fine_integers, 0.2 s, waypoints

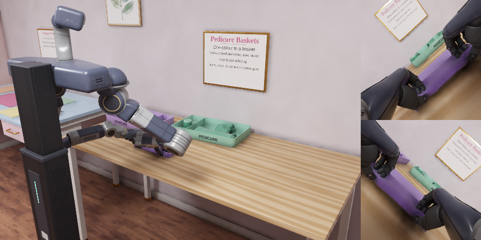R 486 -89 25, 41 3 -91, 90 16 41, 14, tips 16 31 126, 21 60 126, 4 59 127, -13 56 122, -28 56 109. L 488 71 26, 41 -4 -91, -90 17 -41, 10, tips 16 -33 125, 21 -57 126, 3 -58 127, -13 -54 122, -28 -55 109. Base. Camera -721 -1155 751, 75 58 -32, 61 -79 -2
48624,-8896,2483,18146,21494,4200,1351,1568,3118,12557,2132,6035,12598,405,5903,12655,-1259,5635,12219,-2792,5597,10927,48778,7142,2585,-17992,21634,-4284,960,1616,-3261,12534,2145,-5688,12594,349,-5753,12656,-1263,-5430,12155,-2768,-5535,10896,0,0,0

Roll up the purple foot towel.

48822,-8980,2307,18099,21636,4116,0,1721,5508,11647,2026,4510,12142,405,5188,12299,-1249,5129,12183,-2787,5301,10925,48847,7239,2288,-17979,21649,-4155,0,1671,-4946,11985,2044,-4801,12293,451,-5173,12404,-1258,-5040,12163,-2743,-5239,10894,-3,-4,-2
